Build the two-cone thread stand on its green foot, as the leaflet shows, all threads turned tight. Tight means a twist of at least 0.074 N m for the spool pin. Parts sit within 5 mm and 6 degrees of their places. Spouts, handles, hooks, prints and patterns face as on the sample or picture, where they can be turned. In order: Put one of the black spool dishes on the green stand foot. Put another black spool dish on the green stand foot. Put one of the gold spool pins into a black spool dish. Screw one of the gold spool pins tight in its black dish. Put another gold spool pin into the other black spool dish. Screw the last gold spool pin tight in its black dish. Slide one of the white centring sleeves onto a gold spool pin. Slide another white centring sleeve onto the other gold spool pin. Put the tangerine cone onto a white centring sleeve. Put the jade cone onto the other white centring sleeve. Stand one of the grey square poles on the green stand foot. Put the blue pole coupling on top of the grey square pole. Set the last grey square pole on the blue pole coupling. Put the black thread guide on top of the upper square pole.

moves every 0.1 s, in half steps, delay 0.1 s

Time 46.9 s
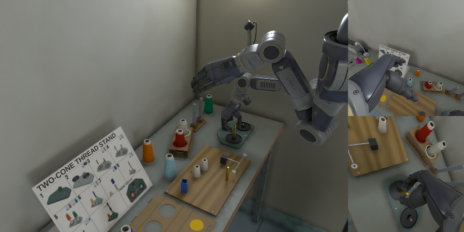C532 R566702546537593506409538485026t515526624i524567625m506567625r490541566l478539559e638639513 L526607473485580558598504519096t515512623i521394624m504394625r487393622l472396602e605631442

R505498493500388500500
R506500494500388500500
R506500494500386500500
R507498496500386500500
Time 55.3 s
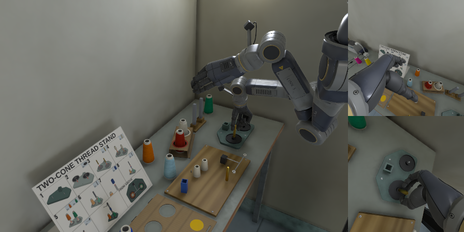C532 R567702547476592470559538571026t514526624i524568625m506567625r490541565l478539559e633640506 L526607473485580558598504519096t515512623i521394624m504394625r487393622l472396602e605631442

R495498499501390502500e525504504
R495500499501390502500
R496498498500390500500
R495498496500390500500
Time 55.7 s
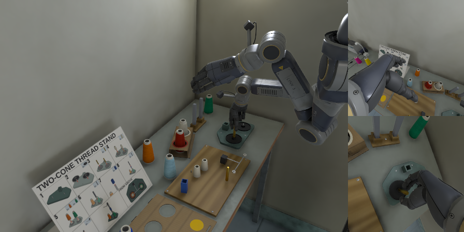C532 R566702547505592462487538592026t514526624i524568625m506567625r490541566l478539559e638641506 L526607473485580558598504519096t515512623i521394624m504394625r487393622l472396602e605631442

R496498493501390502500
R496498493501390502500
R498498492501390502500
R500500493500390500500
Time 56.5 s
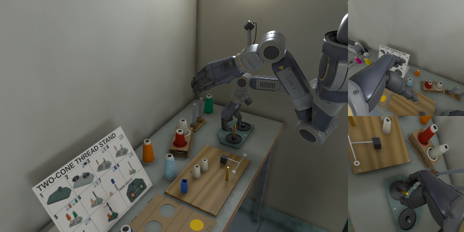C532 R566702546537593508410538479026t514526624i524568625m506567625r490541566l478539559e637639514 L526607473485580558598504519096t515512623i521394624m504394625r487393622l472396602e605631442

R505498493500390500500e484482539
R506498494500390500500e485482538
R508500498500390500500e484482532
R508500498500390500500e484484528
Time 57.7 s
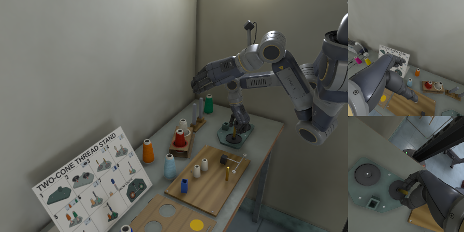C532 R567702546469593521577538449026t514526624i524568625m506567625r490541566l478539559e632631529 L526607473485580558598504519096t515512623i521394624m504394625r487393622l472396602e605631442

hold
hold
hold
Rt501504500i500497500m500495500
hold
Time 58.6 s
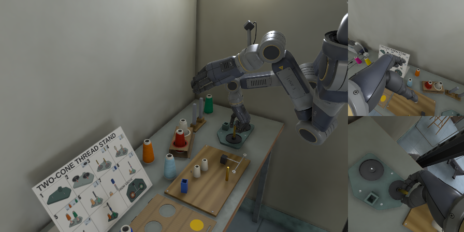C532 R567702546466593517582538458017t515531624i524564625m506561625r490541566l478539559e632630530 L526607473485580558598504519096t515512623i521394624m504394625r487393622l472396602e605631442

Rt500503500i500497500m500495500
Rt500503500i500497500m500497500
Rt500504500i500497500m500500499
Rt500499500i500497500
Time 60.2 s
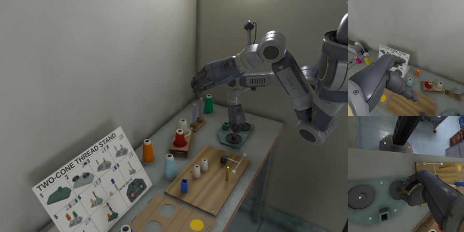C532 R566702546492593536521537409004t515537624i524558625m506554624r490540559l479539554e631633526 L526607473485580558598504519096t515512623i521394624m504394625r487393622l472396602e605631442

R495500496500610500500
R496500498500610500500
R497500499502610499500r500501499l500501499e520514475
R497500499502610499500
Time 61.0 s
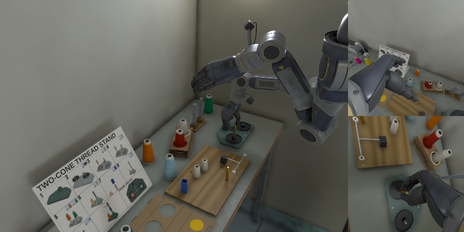C532 R566702547537593501407537497004t515537624i524557625m506554624r490542556l478541551e639639512 L526607473485580558598504519096t515512623i521394624m504394625r487393622l472396602e605631442

R501500502501610497500
R501500502500610500500
R503500501500610500500
R504500500502610499500
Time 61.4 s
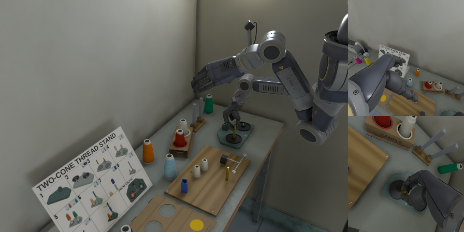C532 R567702547529593476429538559004t515537624i524557625m506554624r490542556l478541551e640640508 L526607473485580558598504519096t515512623i521394624m504394625r487393622l472396602e605631442

R504500500502610499500
R504500500500610500500
R504500500499610498500
R505500497499610498500
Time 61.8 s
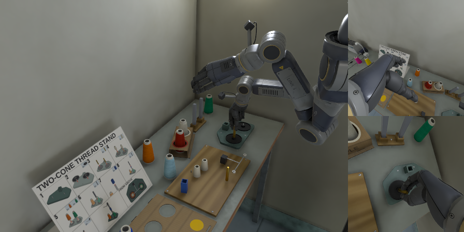C532 R567702547502593462495538593004t515537624i524557625m506554624r490542556l478541551e638641505 L526607473485580558598504519096t515512623i521394624m504394625r487393622l472396602e605631442

R505500497500610500500
R505500497500610500500e473492513
R504500495500610500500
R504500495500610500500
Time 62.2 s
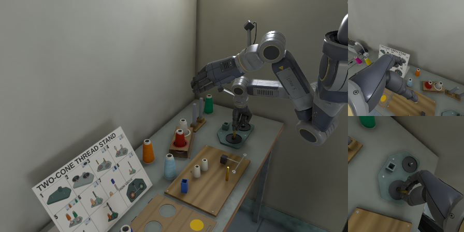C532 R567702546473593473565538566004t515537624i524557625m506554624r490542556l478541551e633640506 L526607473485580558598504519096t515512623i521394624m504394625r487393622l472396602e605631442

R501500495500606500500
R501500495498598501500
R501500495498582501500
R501500497498560501500
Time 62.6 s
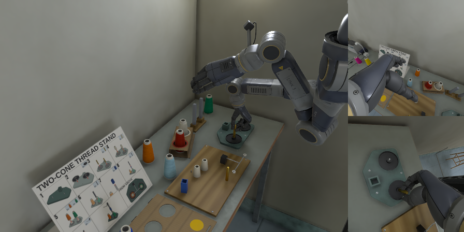C532 R567702546462593500593538501004t515537624i524557625m506554624r490542556l478541551e627638507 L526607473485580558598504519096t515512623i521394624m504394625r487393622l472396602e605631442

R502500499500538500500
R502500499500518500500
hold
hold
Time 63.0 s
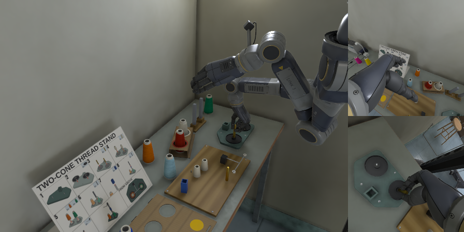C532 R566702546464593511588537472004t514537624i524557625m506555624r490542556l478541551e624637507 L526607473485580558598504519096t515512623i521394624m504394625r487393622l472396602e605631442

Rt501511496i499496498m500496498
Rt500501500i500499500m500499500
Rt500499500i500501500m500501500
Rt500498500i500503500m500503500
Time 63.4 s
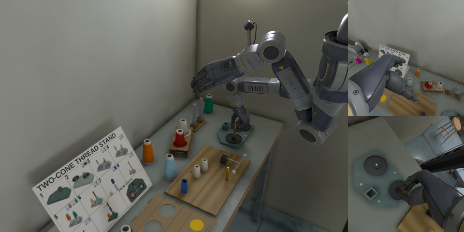C532 R566702546464593511588537472005t514536624i524557625m506555624r490542556l478541551e624637507 L526607473485580558598504519096t515512623i521394624m504394625r487393622l472396602e605631442

Rt500497500i500504500m500505500
Rt501493500i500508501m500510501r500499502l500499501
Rt501492500i500507501m500512501r500500504
Rt501495500m500507501r500499503l501498505
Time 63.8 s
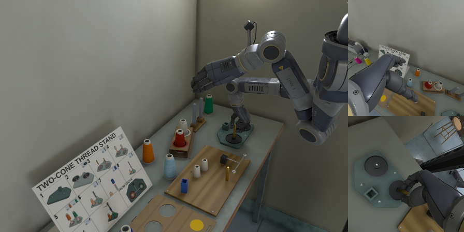C532 R567702546464593511588537472018t514530624i524564625m506563625r490541557l478541552e624637507 L526607473485580558598504519096t515512623i521394624m504394625r487393622l472396602e605631442

Rr500499506l501499504
hold
R502498499500486500500t500499500r500500504l500500502
R503498501500460500500r500500502
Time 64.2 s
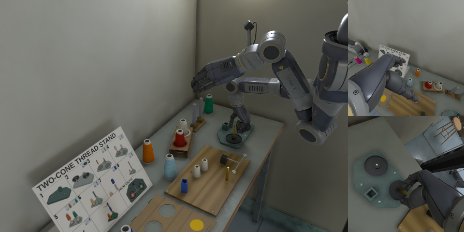C532 R567702546464593511589537473025t515527624i524567626m506567625r490540564l479539556e624637507 L526607473485580558598504519096t515512623i521394624m504394625r487393622l472396602e605631442

R502498503500434500500r500500502l500500502
R500498504500410500500
R500498504500396500500l500500502
R499498503500390500500
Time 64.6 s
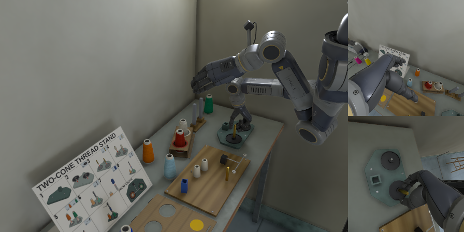C532 R567702547464593490590537524026t515526624i524567626m506567625r490540566l478539558e627638507 L526607473485580558598504519096t515512623i521394624m504394625r487393622l472396602e605631442

R498500504500390500500
R497498502500390500500
R496498500501390502500l501500500
R496498500501390502500
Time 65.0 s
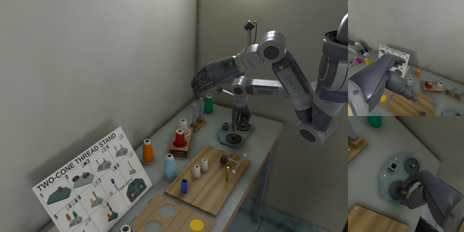C532 R566702547486593465534538586026t515526624i524567626m506567625r490540566l478539559e635640506 L526607473485580558598504519096t515512623i521394624m504394625r487393622l472396602e605631442

R495498499500390500500
R494498497500390500500e517500509
R495500496500390500500
R497500495500390500500
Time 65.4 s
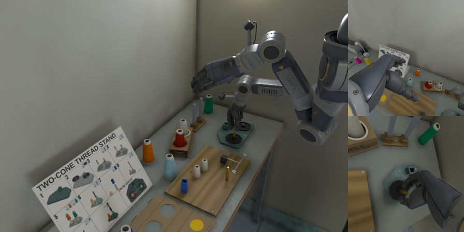C532 R566702547513592464469538587026t515526624i524567626m506567625r490540566l479539559e638640506 L526607473485580558598504519096t515512623i521394624m504394625r487393622l472396602e605631442

R496498493500390500500
R496498493501390502500
R499498494501390502500
R502498492500390500500
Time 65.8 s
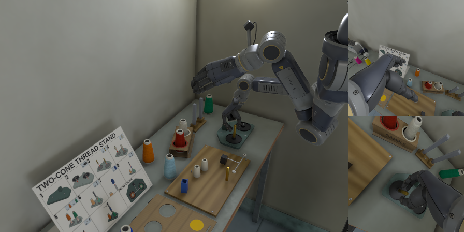C532 R566702546535593485415538536026t515526624i524567626m506567625r490540566l479539559e639640509 L526607473485580558598504519096t515512623i521394624m504394625r487393622l472396602e605631442

R502498492500390500500
R502500492500390500500
R503498494500390500500
R506498494500390500500
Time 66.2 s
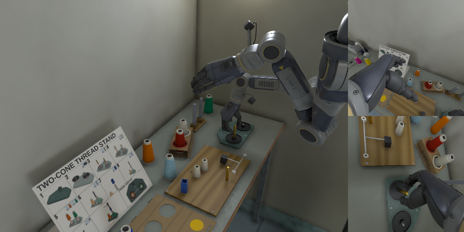C532 R566702546535592516416538461026t515526624i524567626m506567625r490540566l479539559e637638515 L526607473485580558598504519096t515512623i521394624m504394625r487393622l472396602e605631442

R506498494499390503500e487484538
R508500493498390501500
R510500497500390500500
R508498498500390500500
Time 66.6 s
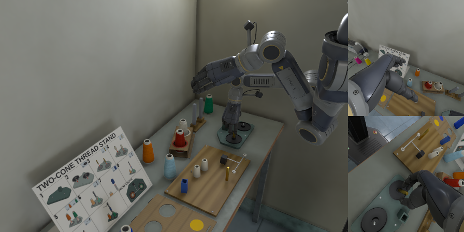C532 R567702546512593536472538412026t515526624i524567626m506567625r490540566l479539559e634635522 L526607473485580558598504519096t515512623i521394624m504394625r487393622l472396602e605631442

R506498499500390500500
R506498499500390500500
R505498501500394500500
R506498503500404500500
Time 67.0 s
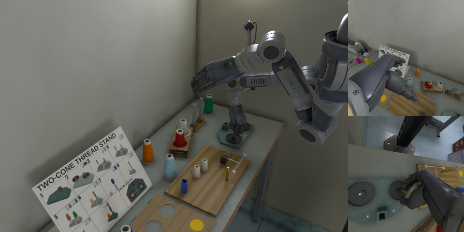C532 R567702546481593533546538419026t515526624i524567626m506567625r490540566l479539559e631632527 L526607473485580558598504519096t515512623i521394624m504394625r487393622l472396602e605631442

R504498502500420500500
R503498501500440500500
R502500499500464500500
R502500499500484500500
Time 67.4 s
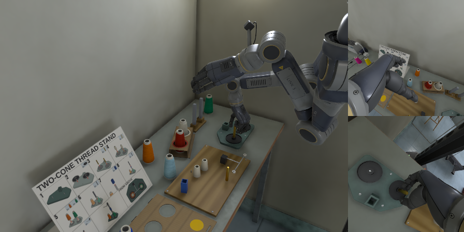C532 R567702546467593518581538455026t515526624i524567626m506567625r490540566l479539559e632631529 L526607473485580558598504519096t515512623i521394624m504394625r487393622l472396602e605631442

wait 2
R501498497
Rt500505500i500494500m500495500
hold
R501498497i499494500m500495500
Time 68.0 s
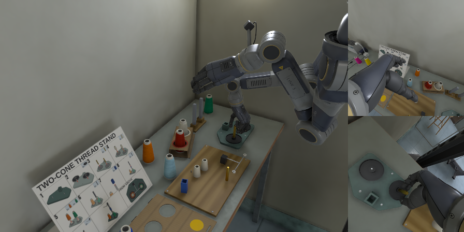C532 R567702546467593517582538458024t515527624i524565626m506566625r490540566l479539559e632631529 L526607473485580558598504519096t515512623i521394624m504394625r487393622l472396602e605631442

Rt500504500i499494500m500495500
Ri500494500m500495500
Rt500504500i500497499m500495499
Rt500504500i500499499m500495500
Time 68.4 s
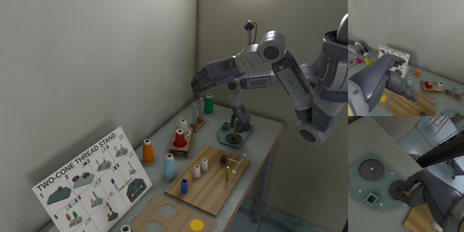C532 R567702546467593517582537458011t515533624i524558626m506559626r490540566l479539559e632631529 L526607473485580558598504519096t515512623i521394624m504394625r487393622l472396602e605631442

Rt500504500m500495500
Rt500503499i499497499m500499499
Rt501509497i499493498m500497497r500500498l500500499
Rt502514495i498490497m500494496r500500497l500500497
Rt501514495i498491497
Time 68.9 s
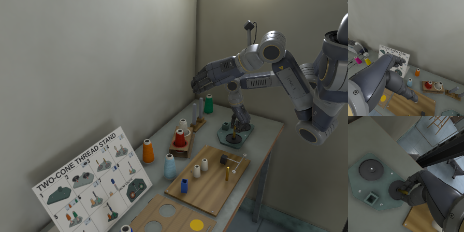C532 R567702546467593517582537457006t515536624i524557625m506557625r490540565l479539559e632631529 L526607473485580558598504519096t515512623i521394624m504394625r487393622l472396602e605631442

R501498497500512500500m500492496r500500497l501500497
R500498496500538500500t501514495r500500497
R500498496501568502500i498491497l501501498
R497498495501592502500t502515495r500500497l500500498
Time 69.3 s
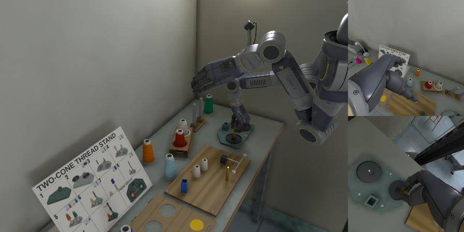C532 R567702546469593521576537447006t515536624i524557625m507557625r491540562l479539555e631631529 L526607473485580558598504519096t515512623i521394624m504394625r487393622l472396602e605631442

R495498496500604500500t504517494m499490496l500500498e501506490
R494498497500608500500t506519493i498492497m499488495r499500497l500500498
R494498497503610501500t507520493i498492497r499501498l500501498
R495498499503610501500t506519493i498491496m499489495
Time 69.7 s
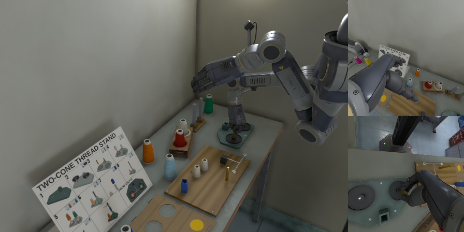C532 R566702546492593536521537409005t511537623i524555625m507558625r490540559l479540553e631632526 L526607473485580558598504519096t515512623i521394624m504394625r487393622l472396602e605631442

R496498500503610501500r500501499l500501499
R496498500503612501500
R496498500500610500500t510517494m499487494r500501499l500501499
R497498502500610500500
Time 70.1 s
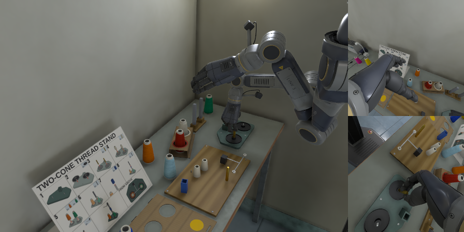C532 R566702546522593531447538424001t507540622i525553624m506559625r490541557l478541551e635636520 L526607473485580558598504519096t515512623i521394624m504394625r487393622l472396602e605631442

R497498502502610499500t510515494m499488495r500501499
R497498502502610499500
R498498504503610498500
R500498504503612498500t512512496m500486494r500501500
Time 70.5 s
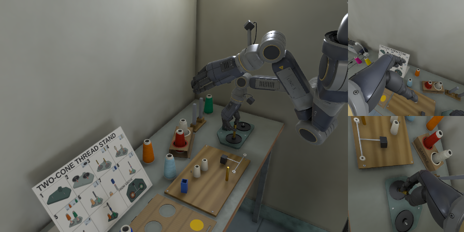C532 R566702546537593504408537486000t504543620i524551624m506559626r490542556l478542551e638639513 L526607473485580558598504519096t515512623i521394624m504394625r487393622l472396602e605631442

R499498505502612499500
R500498504502610499500
R502498503502610499500
R505498504501612497500
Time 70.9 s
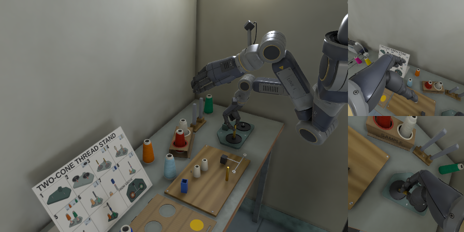C532 R566702546528593476428537558000t502547618i524548623m507561626r490543556l478542551e640641507 L526607473485580558598504519096t515512623i521394624m504394625r487393622l472396602e605631442

R506498503500612496500e489496504
R510498501500612496500
R511498498500612496500
R511498498498612497500
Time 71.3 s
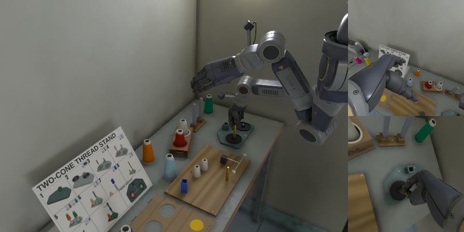C532 R566702546501593463494537593000t501553615i522546622m508562626r490543556l478542551e639641506 L526607473485580558598504519096t515512623i521394624m504394625r487393622l472396602e605631442

R510498497498612497500t515500503m497484493
R510498494498612497500
R509500492496612498500
R508500491496610498500
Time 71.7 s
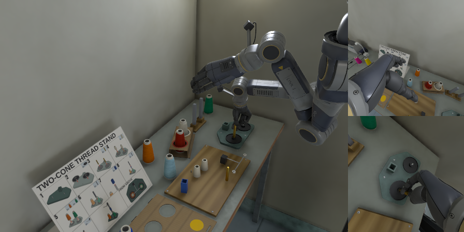C532 R566702547473593474564537567000t503559613i522544621m506562627r490543556l478542551e633640506 L526607473485580558598504519096t515512623i521394624m504394625r487393622l472396602e605631442

R507500489497606499500
R505500488497598499500i500501501m499483493
R504502486497582499500
R502502487497560499500
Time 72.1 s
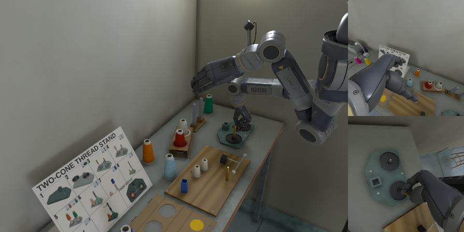C532 R567702547462592500592538501000t504560613i521542620m506562627r490543556l478542551e627638507 L526607473485580558598504519096t515512623i521394624m504394625r487393622l472396602e605631442

R498502489497538499500t511496504i500502501m499482492
R499502491
R499502491500504500500
hold
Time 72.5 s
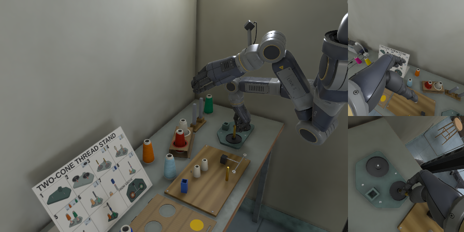C532 R567702547464593511589538473000t505560614i521541620m508561628r490543556l478542551e624637507 L526607473485580558598504519096t515512623i521394624m504394625r487393622l472396602e605631442

Rt511497503i501501501m498481492
Rt509495504i501503501m498483492l500500501
Rt508483508i503514504m498494495r500498502l501498502
Rt506468510i504524505m499507498r500498507l501498504
Rt505463510i503529505m498512498r500498508l501498507
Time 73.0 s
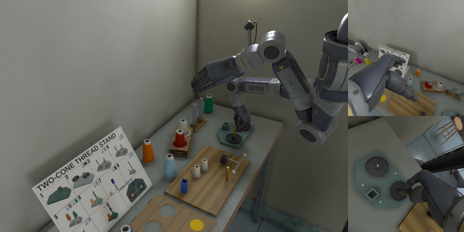C532 R567702547464593512588538472000t506560614i521542620m509562628r490542557l478541552e624637507 L526607473485580558598504519096t515512623i521394624m504394625r487393622l472396602e605631442

Rt506458511m498509498
Rt507455507i500517501r500500504
Rt510454505i499506500l500500502
Rt510452504m500501500
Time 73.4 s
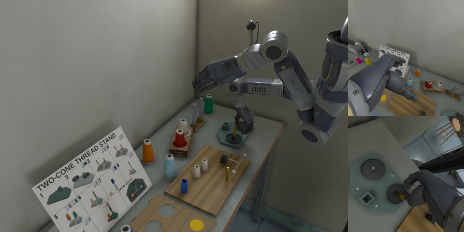C532 R570702545465593511589536472013t512544619i524571625m506572625r490540565l479539558e626638506 L527606472485580559598504519096t515512623i521394624m504394625r487393622l472396602e605631442

Rt509452503i500499500
Rt508452502
R461496520500488504500t509454501
R460496523500462504500t509453501
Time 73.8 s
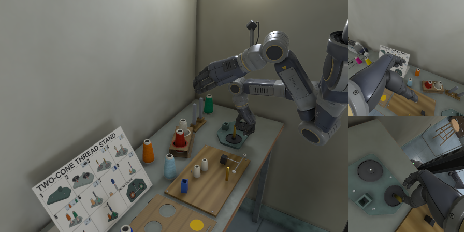C532 R572702543466593511589536472022t516536621i524573625m506573625r490540566l479539560e627638505 L527606472485580559598505519096t515512623i521394624m504394625r487393622l472396602e605631442

R461496525501436506500t506452501e498496520
R460498523501412506500t503451501
R459498521501398506500t503450501
R457498513501392506500t502449501
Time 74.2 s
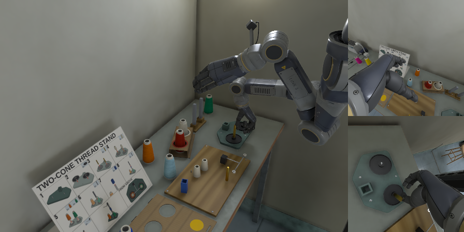C532 R572702545465593495593536509020t516538621i524573625m506573625r490540566l479539560e630639506 L527606473485580559598505519096t515512623i521394624m504394625r487393622l472396602e605631442

R467496510503394501500t506468498
R491500501502394499500t500515501
R500496500501396502500t499527502
R503494498500398500500t497524501
